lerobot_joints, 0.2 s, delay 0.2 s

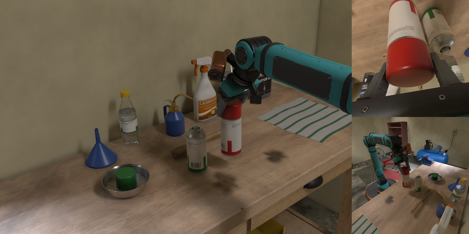R joints 8 -5 94 2 63 -6, 699 -81 217, 47 -3 -88, 5 100 -1, 65. Camera -91 660 707, 75 -51 -43, -59 -81 -6
{"j1.pos": 7.9, "j2.pos": -5.4, "j3.pos": 93.8, "j4.pos": 2.2, "j5.pos": 63.3, "j6.pos": -5.9, "grip.pos": 59}

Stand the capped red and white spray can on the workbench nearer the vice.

{"j1.pos": -2.1, "j2.pos": -8.0, "j3.pos": 96.3, "j4.pos": 2.1, "j5.pos": 63.7, "j6.pos": -4.8, "grip.pos": 47}
